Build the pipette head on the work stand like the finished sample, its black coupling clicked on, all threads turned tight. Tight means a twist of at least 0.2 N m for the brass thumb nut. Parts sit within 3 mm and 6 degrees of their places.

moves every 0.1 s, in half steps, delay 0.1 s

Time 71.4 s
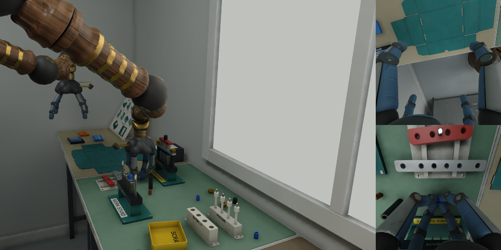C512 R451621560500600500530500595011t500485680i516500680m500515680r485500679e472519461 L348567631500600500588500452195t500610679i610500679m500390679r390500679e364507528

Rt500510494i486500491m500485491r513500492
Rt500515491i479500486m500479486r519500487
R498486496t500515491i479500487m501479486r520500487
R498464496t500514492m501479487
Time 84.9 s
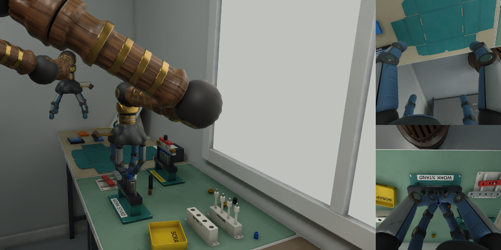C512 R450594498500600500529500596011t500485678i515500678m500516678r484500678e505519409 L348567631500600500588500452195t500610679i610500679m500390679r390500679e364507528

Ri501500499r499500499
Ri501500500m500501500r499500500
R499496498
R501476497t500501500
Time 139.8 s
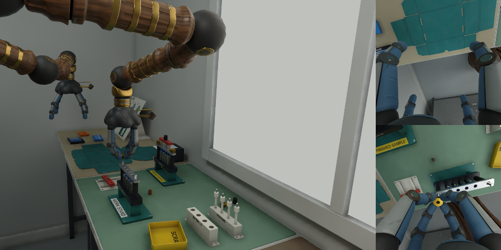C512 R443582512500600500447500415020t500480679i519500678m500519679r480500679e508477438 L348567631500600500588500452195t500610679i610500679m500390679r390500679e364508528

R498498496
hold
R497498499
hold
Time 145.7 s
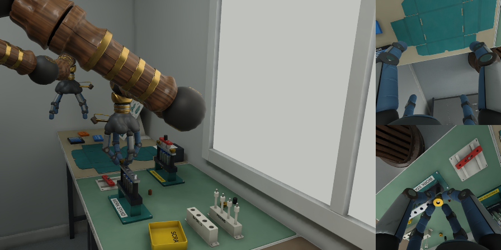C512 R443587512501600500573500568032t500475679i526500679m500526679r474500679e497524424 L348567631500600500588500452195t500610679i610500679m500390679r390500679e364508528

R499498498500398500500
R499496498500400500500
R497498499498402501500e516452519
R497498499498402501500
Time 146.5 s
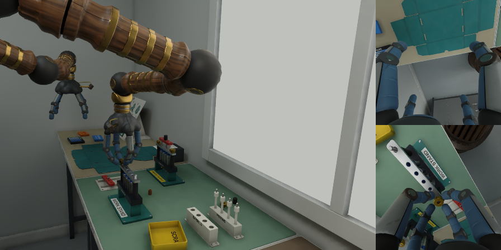C512 R443587512501600500434500575032t500475679i526500679m500526679r474500679e506501430 L348567631500600500588500452195t500610679i610500679m500390679r390500679e364508528

R499498498500402500500
R499498498500402500500e503460518
R497498497498402501500
R497498499500402500500
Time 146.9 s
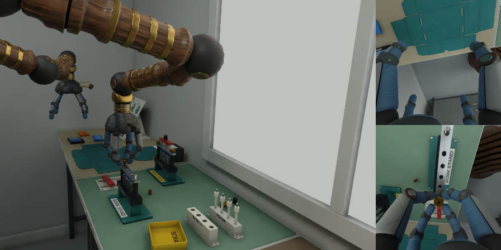C512 R443587512501600500401501510032t500475679i526500679m500526679r474500679e507492434 L348567631500600500588500452195t500610679i610500679m500390679r390500679e364508528

R499498498500404500500e500464517
R499496498500406500500
R499498498500406500500
R499498498498404501500e496474517
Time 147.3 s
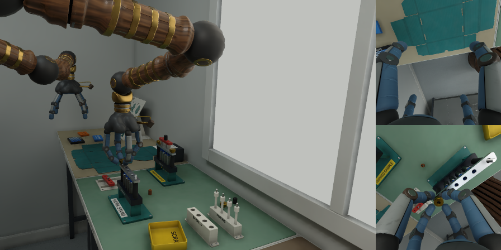C512 R443587512501600500419501441032t500475679i526500679m500526679r474500679e508484437 L348567631500600500588500452195t500610679i610500679m500390679r390500679e364508528

R499498498498404501500
R497498499501406502500e497470514
R499498498501406502500
R499498498500406500500
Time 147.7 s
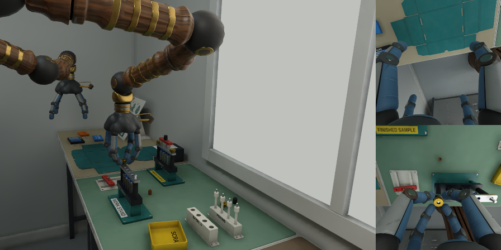C512 R443587512500600500489500401032t500475679i526500679m500526679r474500679e507475441 L348567631500600500588500452195t500610679i610500679m500390679r390500679e364508528

R497498499500406500500t500504500i494500500m500495500r505500500
R499498498500406500500e493476516
R499498498500418500500t500504500r505500500
R497498499500454500500t500504501i494500500m500495500r501500500
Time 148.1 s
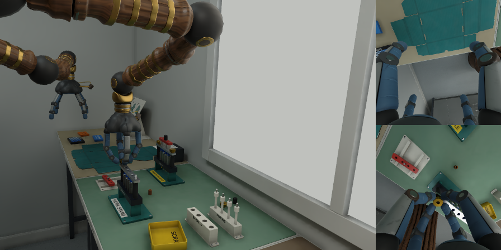C512 R443587512500600500548500413025t500478679i521500679m500522679r477500679e507472443 L348567631500600500588500452195t500610679i610500679m500390679r390500679e364508528

R499498498500486500500t500504500i499500499m500499499
Rt500501500i497500499m500498499r502500499
Rt500505497i491499495m500491496r510500496
R498498496500512500500t500509494i484499492m500485492r516500492
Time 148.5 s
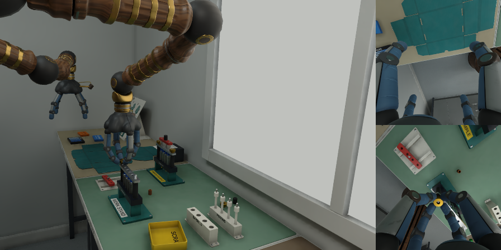C512 R443586512500600500560500420023t500480679i520501680m500522679r478500679e506470443 L348567631500600500588500452195t500610679i610500679m500390679r390500679e364508528

R498498496500548500500t500512493i481500490m501481490r520500490
R499498498502582499500i481500489r518500490e500522496
R499498498502594499500m500483491
R499498498500594500500i482501490
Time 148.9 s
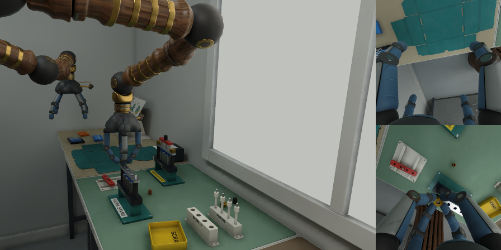C512 R443587512500600500521500402020t500481678i519500679m500520678r480500679e507473442 L348567631500600500588500452195t500610679i610500679m500390679r390500679e364508528

R499498498500594500500m499483491e501524493
R499498498500596500500
R497496499500596500500
R497498499500594500500
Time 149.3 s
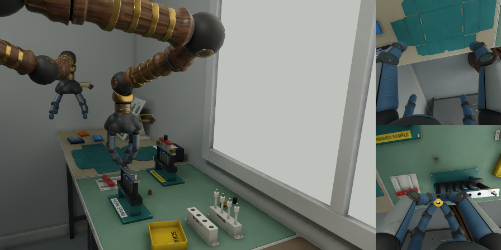C512 R443587512500600500442500418020t500481678i519500679m500520679r480500679e508480438 L348567631500600500588500452195t500610679i610500679m500390679r390500679e364508528

R497498499501594497500e498528494
R497498499501594497500
R498498501500596500500
R500498500500596500500e496536491
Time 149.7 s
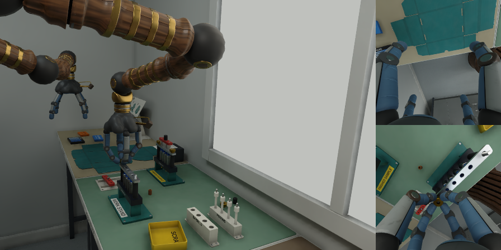C512 R443587512500600500405500468020t500481678i519500679m500520679r480500679e508485437 L348567631500600500588500452195t500610679i610500679m500390679r390500679e364507528

R500498500502598499500
R498498501502600499500e494536491
R500498500500598500500
R500498500500598500500
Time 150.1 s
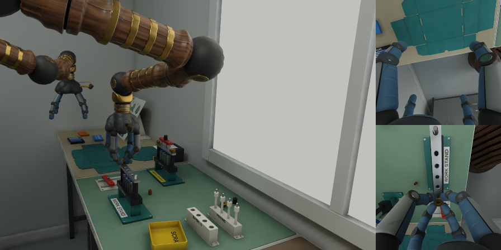C512 R443587512500600500409500541020t500481678i519500679m500520679r480500679e507493433 L348567631500600500588500452195t500610679i610500679m500390679r390500679e364508528

R500498500500600500500e490540491
R500498500501600497500
R500498500501598497500
R500498500502598499500e485546489
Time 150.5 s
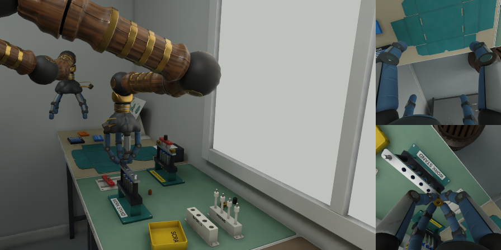C512 R443587512500600500462500593020t500481678i519500679m501520679r480500679e506502430 L348567631500600500588500452195t500610679i610500679m500390679r390500679e364508528

R500498500500600500500
R500498500500600500500e481546490
R500498500501600497500
R500498500501602497500
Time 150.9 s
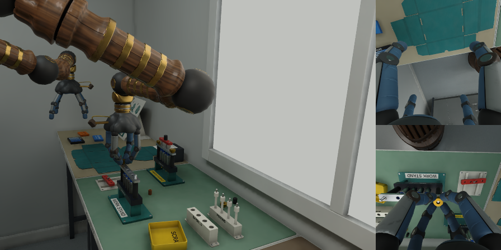C512 R443587512500600500537500593020t500480679i519499679m500519678r480500679e502513426 L348567631500600500588500452195t500610679i610500679m500390679r390500679e364508528

R502498499500604500500e474552489
R501498497500604500500
R499498498501604497500i481502489m499484491r517499491e467550492
R499498498501604497500
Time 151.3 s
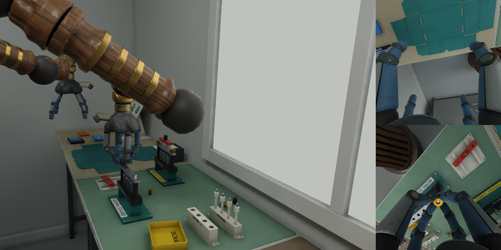C512 R443587512500600500592500539020t500480679i519499679m500519678r480499679e497525423 L348567631500600500588500452195t500610679i610500679m500390679r390500679e364508528

R499498498502604499500t500507496i489501494m500491495r510500495e460554492
R499498498500606500500t500501500i499500500m501499500r501501500
R499498498499588498500t500499500i501499500m501501500r500501500e462542498
R499498498499544498500t500498500i502500500m500501500r499500500
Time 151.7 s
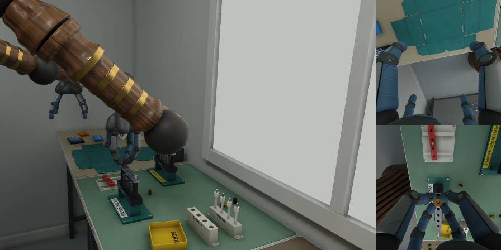C512 R443587512500600500590500456022t500479679i520499680m500521679r478500680e486540420 L348567631500600500588500452195t500610679i610500679m500390679r390500679e364508528

R499498498501512497500t500498499i502500499m500502499r498500499
Rt500498500i503501500m500502500r498500499
Rt500497500i503500500m500503500r497500499
R498498496500498500500
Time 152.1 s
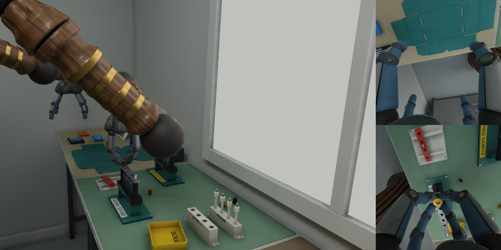C512 R443587512501600500587499451026t500477679i522499679m500522679r476500679e485540420 L348567631500600500588500452195t500610679i610500679m500390679r390500679e364508528

R497498497500478500500t500499500i503500500m500502500r499500500
R497500499500434500500e531462511
R499498498500404500500m500501500
R501498497498396501500e544440517
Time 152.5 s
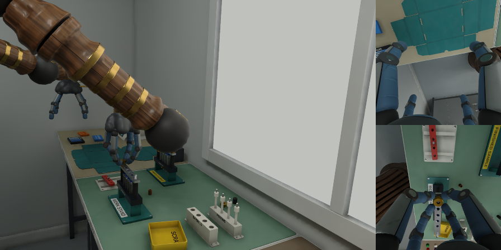C512 R443587512501600500598499483030t500475679i525499679m500525679r475500679e488537420 L348567631500600500588500452195t500610679i610500679m500390679r390500679e364508528

R499498498499396503500t500499500
R499498498499396503500e535442518
R499498498500396500500
R499498498500396500500e527444519
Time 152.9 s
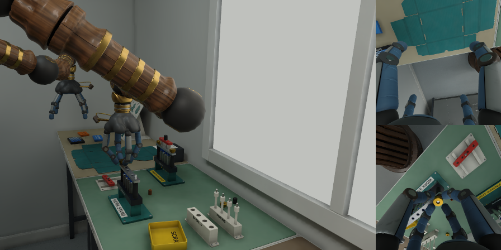C512 R443587512501600500581500558031t500474679i526499679m500525679r475500679e497524423 L348567631500600500588500452195t500610679i610500679m500390679r390500679e364508528

R497498499498396501500
R499496498498398501500e521448520
R498498496499400503500
R499498498501402502500e516452517
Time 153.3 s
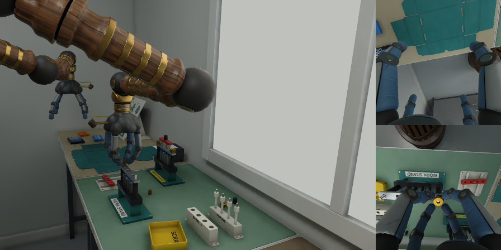C512 R443587512501600500516500599031t500474679i526499679m500525679r475500679e503512427 L348567631500600500588500452195t500610679i610500679m500390679r390500679e364508528

R497498499500402500500
R499498498500402500500
R499498498500402500500e508456519
R499498498500402500500
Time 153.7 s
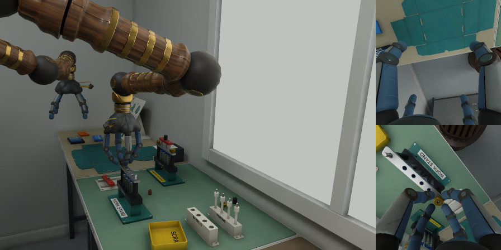C512 R443587512500600500444500583031t500474679i526499679m500525679r475500679e506502430 L348567631500600500588500452195t500610679i610500679m500390679r390500679e364508528

R497498499498400501500
R497498499498400501500e504460520
R499498498500402500500
R499498498500402500500
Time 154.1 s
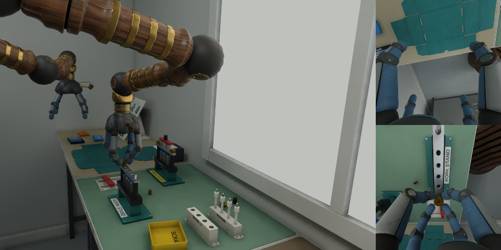C512 R443587512500600500402500521031t500474679i526499679m500525679r475500679e507492434 L348567631500600500588500452195t500610679i610500679m500390679r390500679e364508528

R498498496500404500500e500464517
R499496498500406500500
R499498498500406500500
R497498499500404500500e496474517
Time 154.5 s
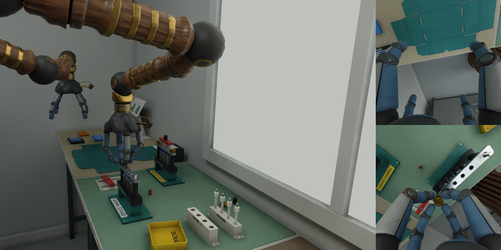C512 R443587512501600500418500442031t500474679i526499679m500525679r475500679e508483438 L348567631500600500588500452195t500610679i610500679m500390679r390500679e364508528

R499498498500404500500
R499498498500406500500e497472514
R499498498500406500500
R497498497498406501500e494472517
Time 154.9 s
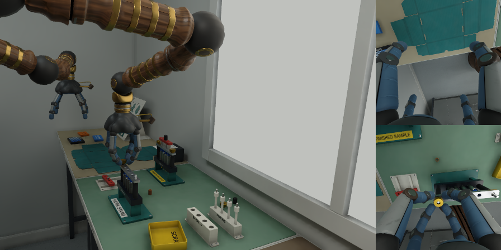C512 R443587512501600500478500402031t500474679i526499679m500525679r475500679e507476440 L348567631500600500588500452195t500610679i610500679m500390679r390500679e364508528

R499498498500406500500t500502500i497501500m500498500r502500500
R499498498500406500500t500505500i494501500m500495500r505500500
R498498496500406500500t500505500e492480516
R497498499500430500500t500505500i494500499m500495500r505500500
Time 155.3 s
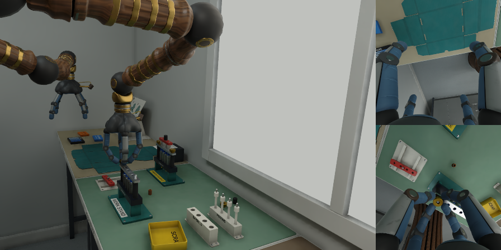C512 R443587512501600500540500408026t500477679i523500680m500523679r477500679e507472442 L348567631500600500588500452195t500610679i610500679m500390679r390500679e364508528

R499498498500470500500i493500499m500495500r499500500
Rt500501499i498500499m500498499r502501499
Rt500505497i492499496m500492496r509501496
Rt500509495i488499493m500487493r515501493
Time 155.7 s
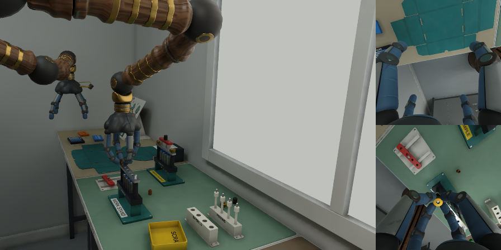C512 R443587512501600500559500419022t500479679i519500679m500520679r478499679e506469444 L348567631500600500588500452195t500610679i610500679m500390679r390500679e364508528

R499498498500500500500i487500493m501487493
R499498498500508500500
R499498498500544500500
R499498498500578500500
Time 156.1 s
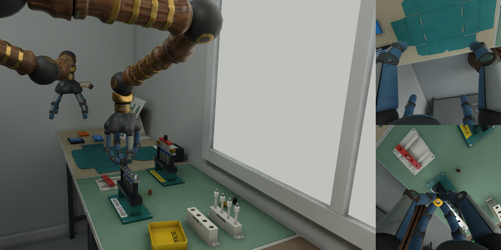C512 R443587512500600500553500415020t500480679i519500679m500520679r479500679e506470443 L348567631500600500588500452195t500610679i610500679m500390679r390500679e364508528

R499498498500592500500t500510495i486501492m499486492r514499492e501526493
R497498499502596499500t500511494i484501491m499485491r516499491
R497498499502596499500t500512494i482501490m499483490r518499490e498526496
R499498498500594500500
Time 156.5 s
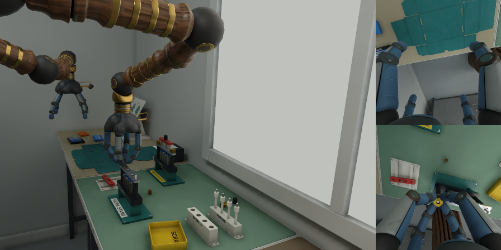C512 R443587512500600500477500403020t500480678i519500679m500520679r480500679e507476440 L348567631500600500588500452195t500610679i610500679m500390679r390500679e364508528

R500498500500594500500
R498498501500596500500e498532494
R497498499502596499500
R498498501501594497500
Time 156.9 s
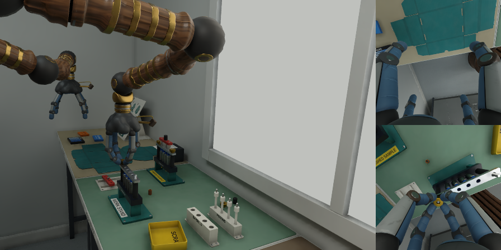C512 R443587512500600500424500435020t500481678i519501679m500520679r480500679e508481438 L348567631500600500588500452195t500610679i610500679m500390679r390500679e364508528

R498498501500594500500e496530495
R500498500500596500500
R500498500500598500500
R500498500502598499500
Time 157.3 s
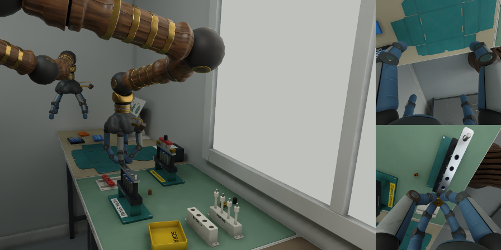C512 R443587512500600500400500503020t500481678i519501679m500520679r480500679e508488435 L348567631500600500588500452195t500610679i610500679m500390679r390500679e364508528

R500498500502598499500e493536492
R500498500500600500500
R500498500500600500500
R500498500499600498500e488542492
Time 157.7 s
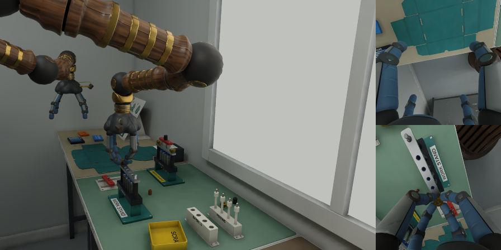C512 R443587512500600500429500571020t500481679i519500679m500520679r480500679e507497432 L348567631500600500588500452195t500610679i610500679m500390679r390500679e364508528

R500498500501598497500
R500498500501598497500e487542490
R500498500502600499500
R502498499500600500500e483546490
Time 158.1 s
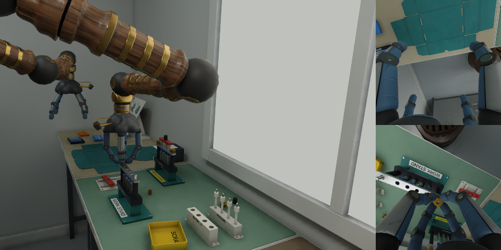C512 R442587512500600500497500600020t500480679i519500679m500520678r480500679e505506429 L348567631500600500588500452195t500610679i610500679m500390679r390500679e364508528

R502498499500600500500
R500498500501598497500
R499498498501600497500e475548491
R501498497502602499500
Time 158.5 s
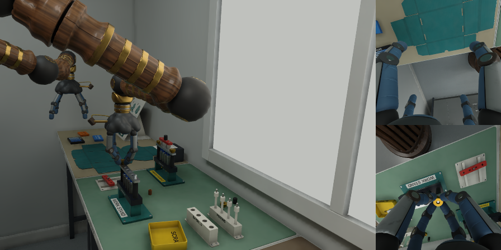C512 R443587512500600500574500567020t500480679i519500679m500519678r480499679e499520424 L348567631500600500588500452195t500610679i610500679m500390679r390500679e364508528

R501498497502602499500e469552489
R499498498500604500500
R499498498499604498500t500508496i488500494m500489495r511500495e461552494
R499498498499606498500t500502499i497500499m500497499r503500499
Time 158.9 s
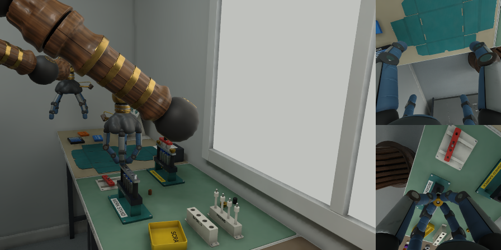C512 R443587512499600500600501504020t500480679i519500679m500519678r480499679e494530422 L348567631500600500588500452195t500610679i610500679m500390679r390500679e364508528

R499498498501594497500t500499500i501500500m500501500r499500500e462546496
R499498498501554497500t500499500i502500500m500501500
R499500498t500498499i502500499m500502499r499500499
Rt500498499i502500499m500502499r498500499
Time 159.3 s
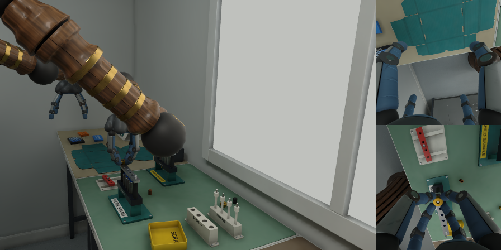C512 R443587512500600500588500452024t500478679i521500679m500521679r478500679e486539420 L348567631500600500588500452195t500610679i610500679m500390679r390500679e364508528

R499498498500500500500t500496500i504500500m500504500r496500500
Rt500497500m500503500r496500499
R497498497500486500500i503500500r498500500
R497500497500444500500m500501500e526466511
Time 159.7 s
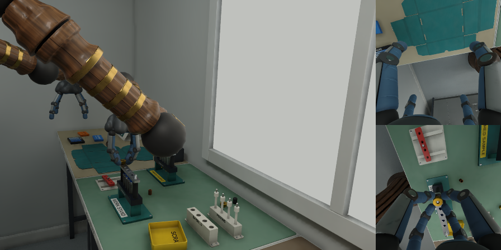C512 R443587512500600500588500453031t500474679i524500679m500524678r474500678e486539420 L348567631500600500588500452195t500610679i610500679m500390679r390500679e364508528

R499498498500406500500
R501498497500394500500r501500500e543440515
R499498498501396502500
R499498498499398503500e535442518
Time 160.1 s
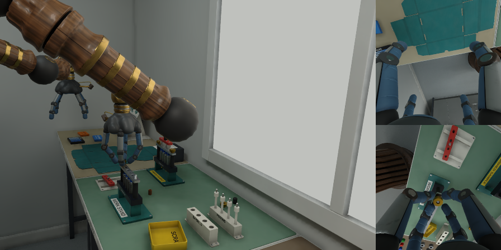C512 R443587512501600500596499528031t500474679i525500679m500525678r474500679e495527422 L348567631500600500588500452195t500610679i610500679m500390679r390500679e364507528

R499498498498396501500
R499498498500398500500e527446519
R497498497501400502500
R499498498500402500500e518450518
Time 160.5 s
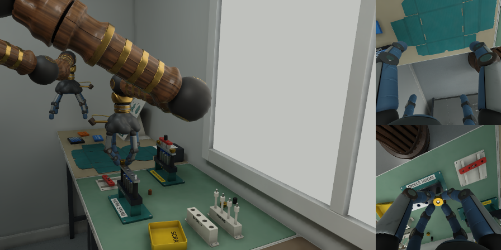C512 R443587512501600500556499583031t500474679i525500679m500525678r475500678e500518425 L348567631500600500588500452195t500610679i610500679m500390679r390500679e364508528

R499498498498402501500
R497498499498402501500e513450523
R497498499500402500500
R499496498500400500500
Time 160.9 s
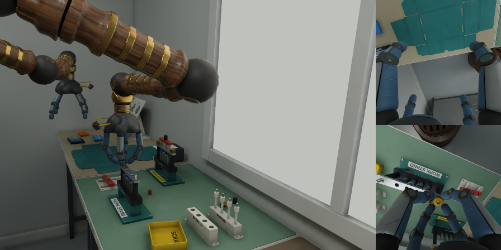C512 R443587512501600500475500597031t500474679i525500679m500525678r475500678e505504430 L348567631500600500588500452195t500610679i610500679m500390679r390500679e364508528

R499498498498400501500e508456520
R499498498498402501500
R499498498500402500500e504460520
R499498498500402500500
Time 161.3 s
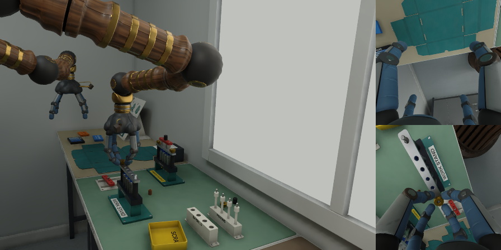C512 R443587512501600500415501553031t500474679i525500679m500525678r475500678e507494433 L348567631500600500588500452195t500610679i610500679m500390679r390500679e364508528

R498498496500402500500e501462519
R497498499500400500500
R497498499500402500500
R499498498498404501500e499468518
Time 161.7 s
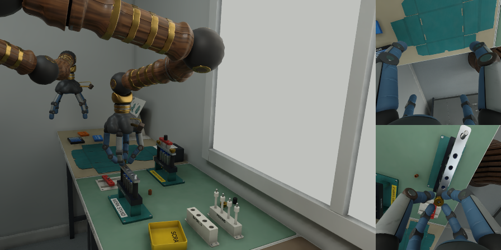C512 R443587512501600500402501480031t500474679i525500679m500525678r475500678e508486436 L348567631500600500588500452195t500610679i610500679m500390679r390500679e364508528

R499498498498406501500
R499498498500406500500
R498498496500406500500e497472514
R497498497500406500500
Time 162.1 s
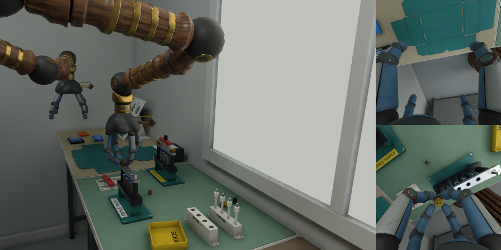C512 R443587512501600500433500426031t500474679i525500679m500525678r475500678e508481439 L348567631500600500588500452195t500610679i610500679m500390679r390500679e364508528

R499496498500406500500e494472517
R499498498500406500500
R500498500500406500500
R499500498498404501500t500505500i495500500m500496500r504500500e493476516
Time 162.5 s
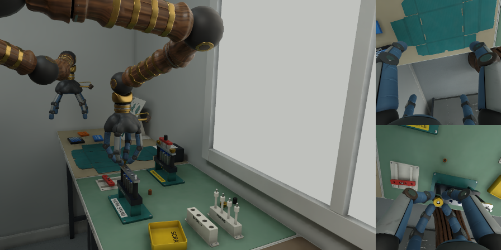C512 R443587512501600500508500400031t500474679i525500679m500525678r475500678e507474442 L348567631500600500588500452195t500610679i610500679m500390679r390500679e364508528

R499498498498404501500
R497496499501420502500t500505500m500496500r504500500
R499498498500458500500t500505500i495500500m500496500r505500500
Rt500505500i495500500m500501500r502501500
